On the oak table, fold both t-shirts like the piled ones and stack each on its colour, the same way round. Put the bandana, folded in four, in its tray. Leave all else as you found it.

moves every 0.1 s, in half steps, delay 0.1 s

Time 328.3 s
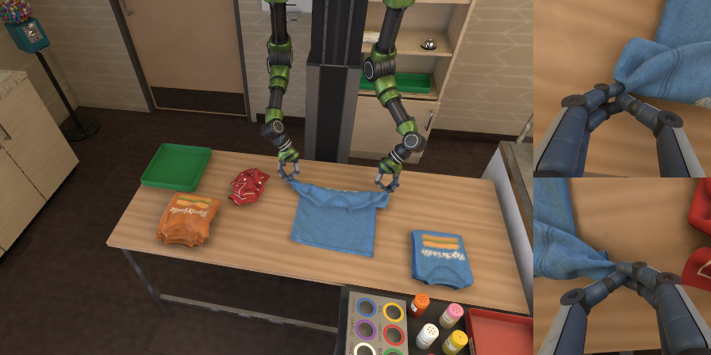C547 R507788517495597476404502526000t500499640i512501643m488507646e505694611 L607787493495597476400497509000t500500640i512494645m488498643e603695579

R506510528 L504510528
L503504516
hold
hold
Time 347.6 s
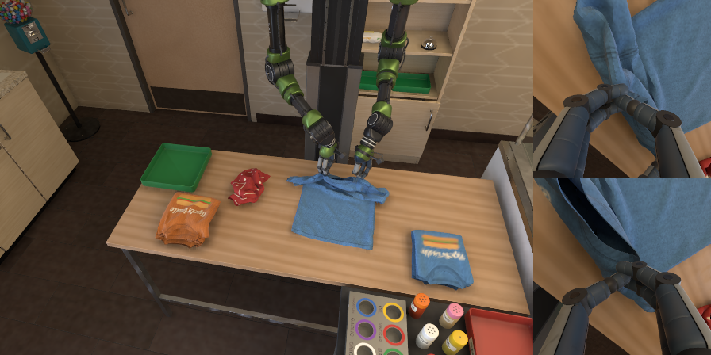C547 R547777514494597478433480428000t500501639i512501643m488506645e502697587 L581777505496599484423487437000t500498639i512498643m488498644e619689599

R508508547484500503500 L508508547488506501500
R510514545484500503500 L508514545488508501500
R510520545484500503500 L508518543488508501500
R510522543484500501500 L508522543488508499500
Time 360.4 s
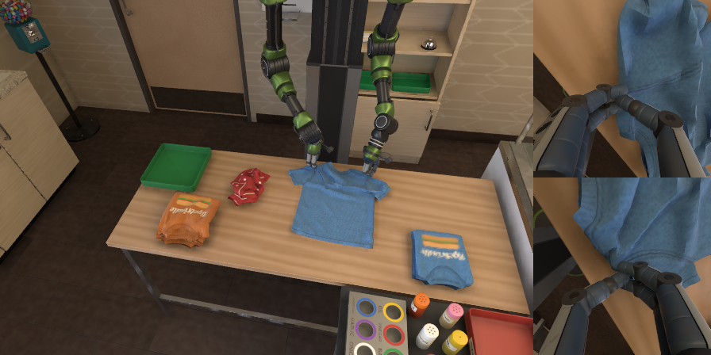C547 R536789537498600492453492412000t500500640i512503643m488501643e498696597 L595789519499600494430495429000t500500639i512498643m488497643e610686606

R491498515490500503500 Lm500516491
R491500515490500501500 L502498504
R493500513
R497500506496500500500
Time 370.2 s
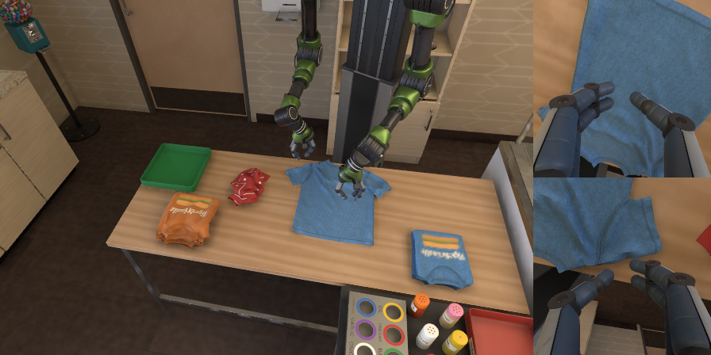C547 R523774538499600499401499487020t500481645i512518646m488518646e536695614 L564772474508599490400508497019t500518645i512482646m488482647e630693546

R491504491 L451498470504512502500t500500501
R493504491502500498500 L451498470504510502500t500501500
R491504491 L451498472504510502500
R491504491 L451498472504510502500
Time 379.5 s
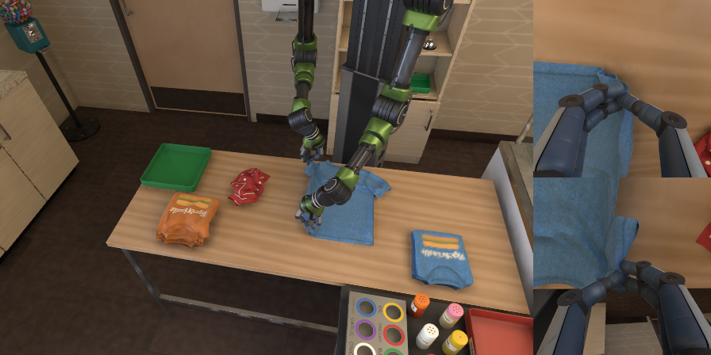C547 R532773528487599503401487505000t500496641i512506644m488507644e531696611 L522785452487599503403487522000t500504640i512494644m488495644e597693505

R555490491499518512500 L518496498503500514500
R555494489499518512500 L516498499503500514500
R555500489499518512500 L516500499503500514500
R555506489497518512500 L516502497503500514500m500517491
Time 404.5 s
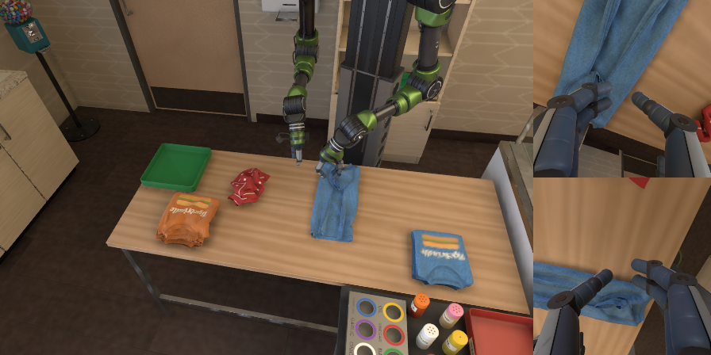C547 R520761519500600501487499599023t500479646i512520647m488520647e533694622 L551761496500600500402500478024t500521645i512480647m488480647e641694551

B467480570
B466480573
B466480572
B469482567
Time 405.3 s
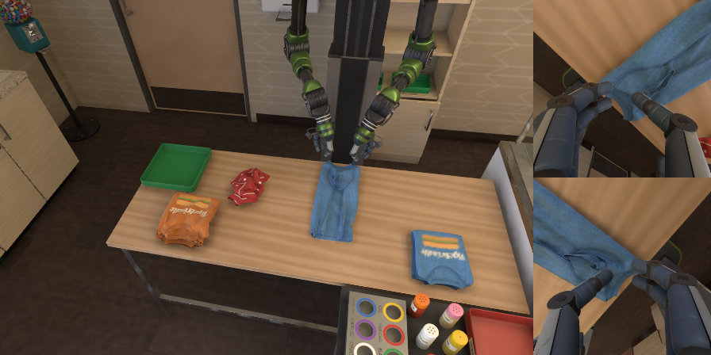C547 R546761529500600500453500588023t500479646i512520647m488520647e522694628 L583761518499600500416499445024t500521645i512480647m488480647e647694598

hold
hold
hold
hold
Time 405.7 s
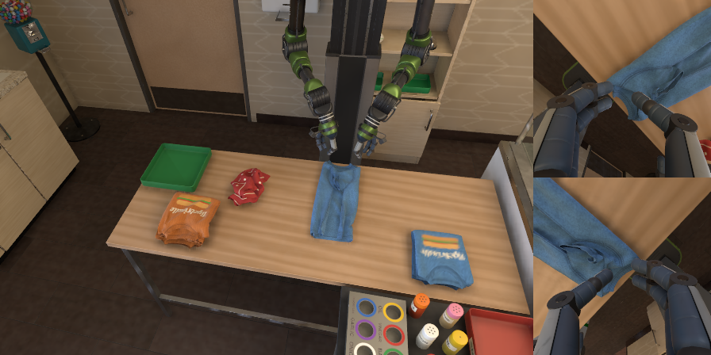C547 R548761530500600500449500586023t500479646i512520647m488520647e521694628 L586761521499600500418499442024t500521645i512480647m488480647e647694603

hold
hold
hold
hold
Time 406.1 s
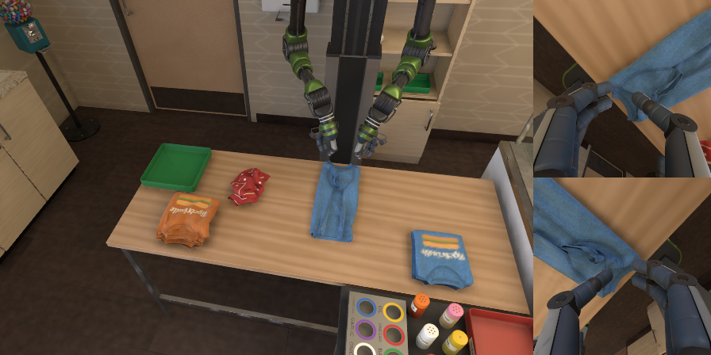C547 R548761529500600500449499586023t500479646i512520647m488520647e521694628 L586761520499600500418500442024t500521645i512480647m488480647e647694603

hold
hold
R500508500e500508500 L500508500e500508500
R500522502e500524500 L500522502e500524500
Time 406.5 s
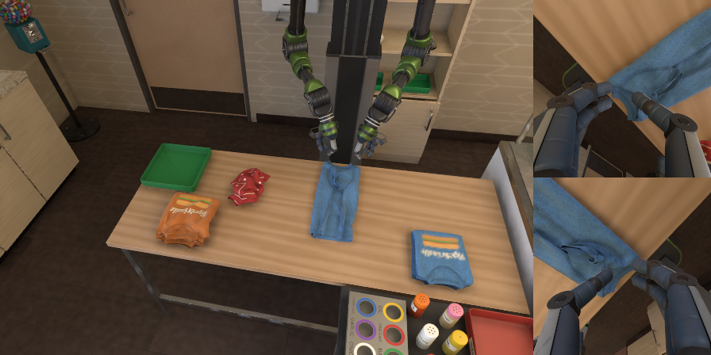C547 R548761530500600500450500586023t500479646i512520647m488520647e521694628 L586761521499600500418500442024t500521645i512480647m488480647e647694603

R500542502e500540500 L500542502e500540500
R500556502e500552500 L500556502e500552500
R500560502e500556500 L500560502e500556500
R500552500e500558500 L500552500e500558500
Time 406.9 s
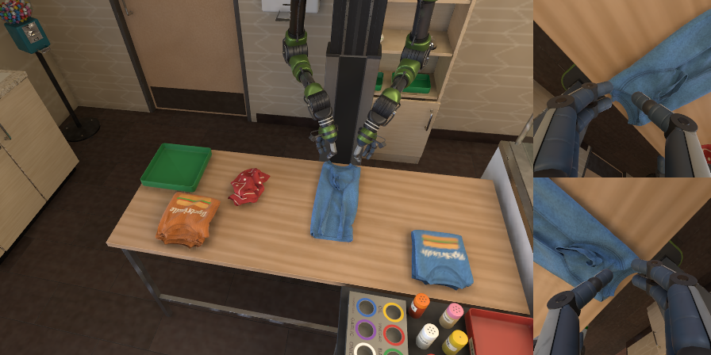C547 R548766530500600500450499586023t500479646i512520647m488520647e521699628 L586766521499600500418500442024t500521645i512480647m488480647e647699603

R500534500e500542500 L500534500e500542500
hold
R500506502 L500506502
hold
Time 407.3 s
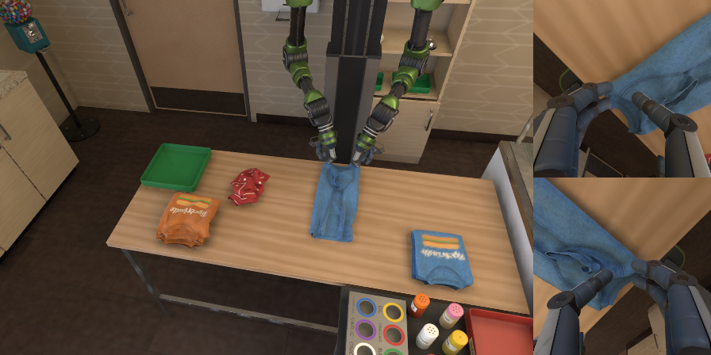C547 R548773529500600500449500586023t500479646i512520647m488520647e521706628 L586773520499600500418500442024t500521645i512480647m488480647e647706603

hold
hold
R503510510500502498500t500499500 L497510510500500502500
R508518517500504496500 L496518518500498504500
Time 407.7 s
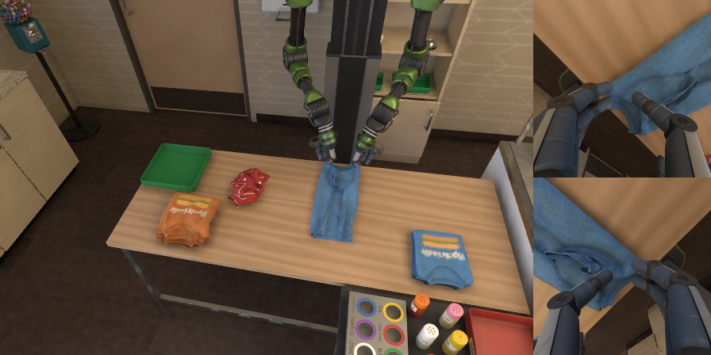C547 R548773530500600500450500586023t500479646i512520647m488520647e521706628 L586773521499600500418499442024t500521645i512480647m488480647e647706603

R510526523499506494500 L494526525
R510528525497506494500 L492528527500496504500
R508530523497506494500 L492530527500498504500
R508530521m500501500 L492532525500498504500
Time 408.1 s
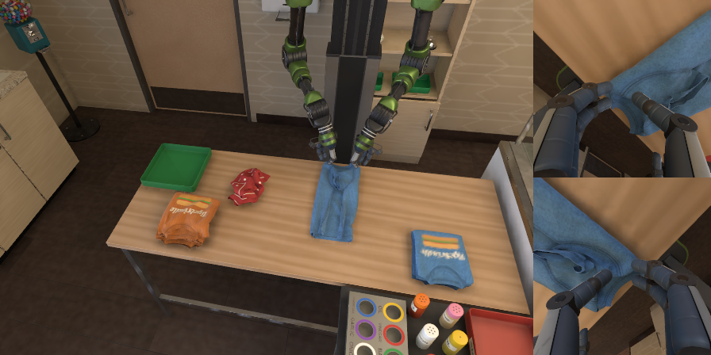C547 R550777533502600500452501588024t500479646i512520647m488520647e520706630 L584777524497600500419498441024t500521645i512480647m488480647e648706604

R508532519500504496500 L494532521502498504500
R508532517 L493532517
R507532513500502498500 L493532515
R507532509498502498500 L493530513500498502500
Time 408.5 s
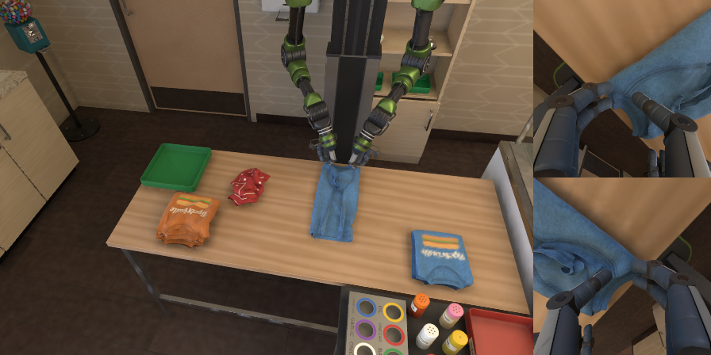C547 R551782536504600500454502589025t500479646i512520647m488521647e519705632 L583782527496600501420497440024t500521645i512480647m488480647e650705604

R505532508 L495532510
R505534506 L495532508
R505532506 L497534506
R504530504 L496532504
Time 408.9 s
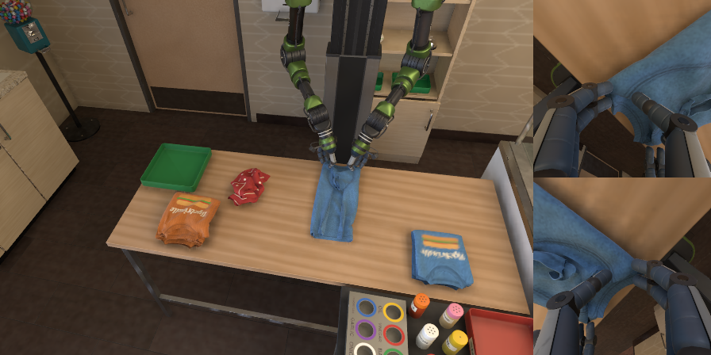C547 R552788537505600499455503589025t500479646i512520647m488521647e519705632 L582788529495600501420497440024t500521645i512480647m488480647e650705603

R502526502 L498528502
R502522502 L498522502
R500518502 L500516502
R500514502 L500512502
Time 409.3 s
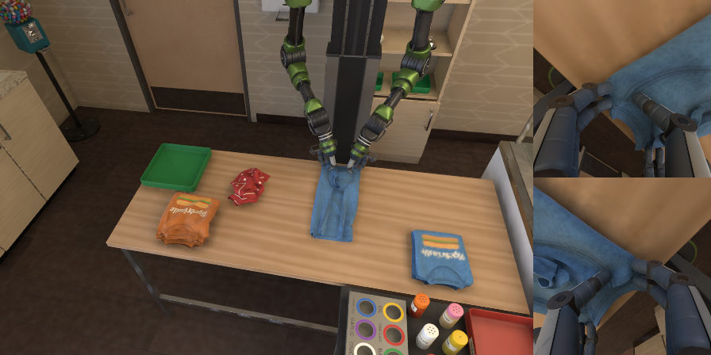C547 R552792537505600499455504589025t500479646i512520647m488521647e519706631 L582792529495600501420497440023t500521645i512480647m488480647e649706602

Ri500501500 L500508502i500499500
Lt500501500
hold
Lm500499500
Li500498501
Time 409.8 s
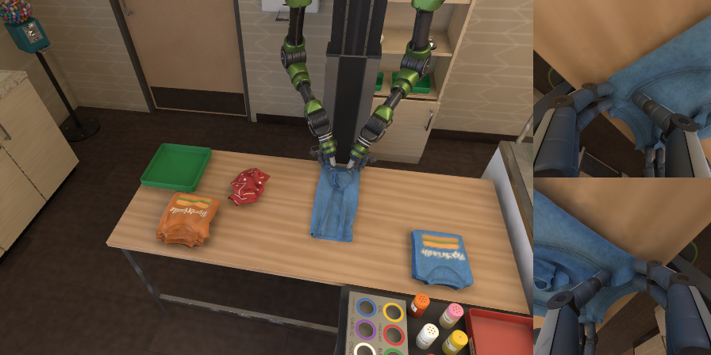C547 R552793537505600499454504589024t500479646i512520646m488520646e519706630 L582793529495600501420497440024t500521645i512480646m488480646e649706601

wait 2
R500504500t500506498i500496499m500496499 L500504500t500493498i500504499m500505499
R502504498t500514495i500490497m500490497 L498504498t500484494i500511497m500512497
Rt500523490i500483494m500483494 Lt500475488i500519493m500519493
R504502496t500526486i500478491m500479491 L496502496t500475486i500521491m500521491
Rt500520489i500482492m500482492 Lt500482491m500517493
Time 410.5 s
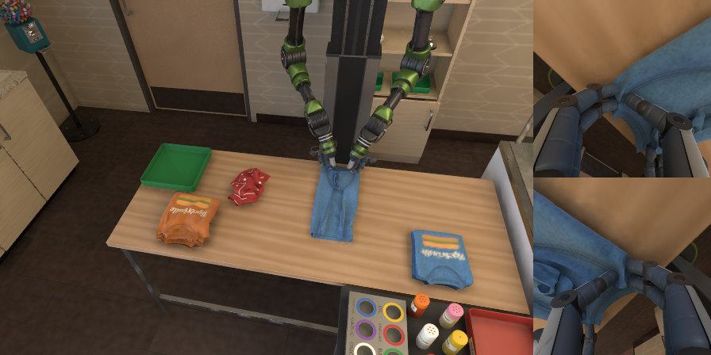C547 R552793537505600499454503589000t500493640i512510643m488510643e519706630 L582793529495600501420497440000t500507640i512490643m488490643e649706601

R504500496t500517491i500484493m500484493 L496500498i500515494
Rt500518491i500483493m500484494 L496500498t500483491i500515494m500516493
R502500496m500483493 Lt500483490i500516493m500517492
R502500496t500518490i500483492 L496502498t500482490i500517493
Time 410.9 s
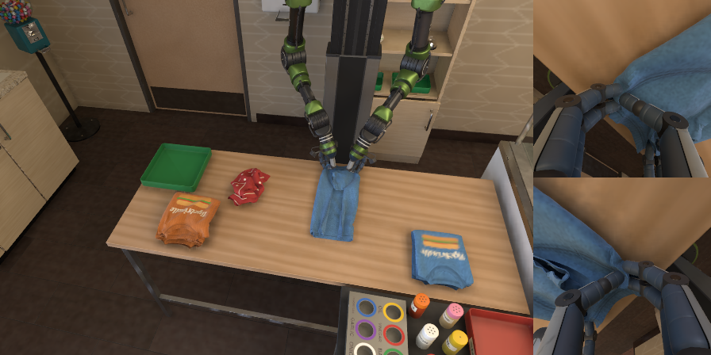C547 R553793536505600499455504589000t500495640i512508643m488509643e519706629 L581793528495600501420497440000t500505640i512492643m488492644e649706600

R502500496t500519489i500482491m500482491 L496502498m500517492
R502500496
Rm500481491 L496500498t500481489i500517492m500518492
R502500498 Lm500518491
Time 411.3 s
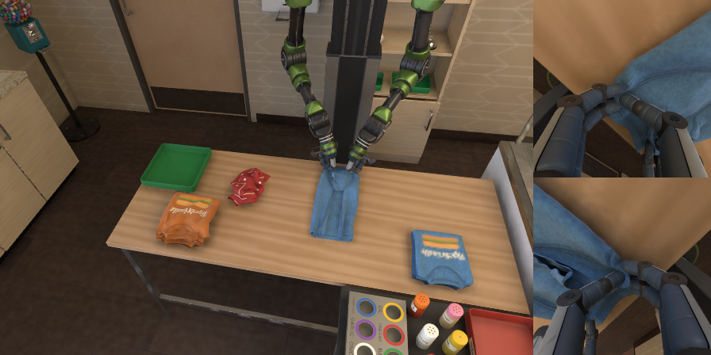C547 R553793535505600499455504589000t500495640i512507644m488509644e519706629 L581793528495600501420497440000t500505640i512493644m488492644e648706600

hold
L500502500t500480488
hold
hold
Li500518491
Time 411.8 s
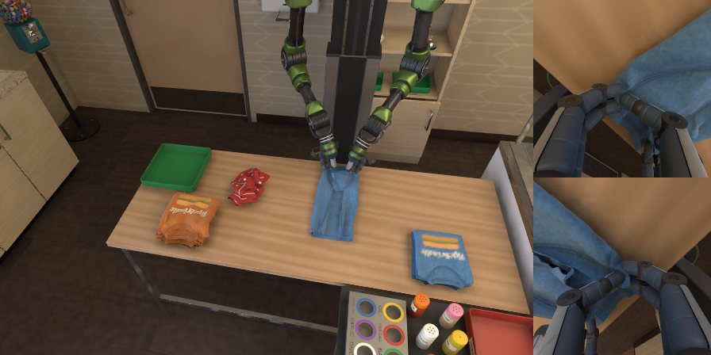C547 R553793535505600499455504589000t500495640i512507644m488509644e519706628 L580793528495600501420497440000t500505640i512493644m488492644e648706600

hold
hold
Lm500518491
hold
R502502500
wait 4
R500490500 L500490500
R500480498 L500480500
R498470498 L500470500
R498464498 L500466500
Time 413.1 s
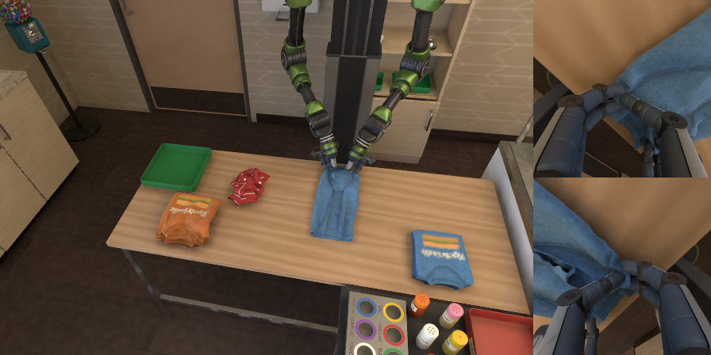C547 R553792535505600499454504589000t500496640i512507644m488509644e519706628 L580792528495600501420497440000t500505640i512493644m488492644e648706600

R500462498 L500462498
R500460496 L500460498
R499458494 L499458494
R497456490502500500500 L499456492
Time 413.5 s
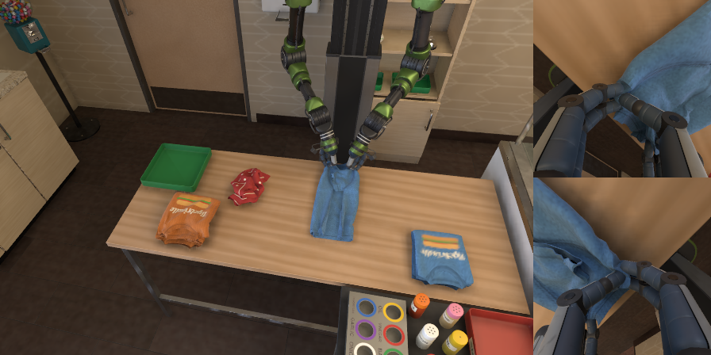C547 R553786534505600498455504589000t500496640i512507644m488509644e519706630 L580786527495600501420497440000t500505640i512493644m488493644e649706601

R497454486 L497454488
R496452482 L497452484
R494452476 L496450480502500500500
R494452474502500500500 L496452476
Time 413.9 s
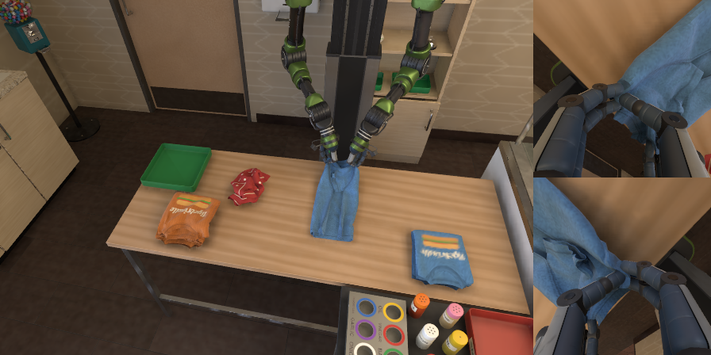C547 R552779532505600499455503589000t500496640i512506644m488509644e520706629 L580779525495600501420497440000t500505640i512493644m488493644e649706601

R494454472 L494454474
R493456470 L494456472502502500500
R493458470502500500500 L494458472
R493460468502500500500 L494460472502500498500
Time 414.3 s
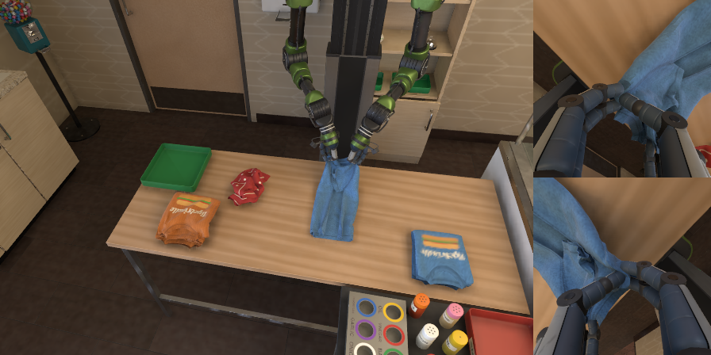C547 R551772527505600500455502589000t500496640i512506644m488509644e522707626 L579771521495600502420497440000t500505640i512493644m488493644e646707599

R493464468504500500500 L493464470504500498500
R491466469 L493466468
R491466465504500500500 L491466467504500500500
R491468465 L491468465
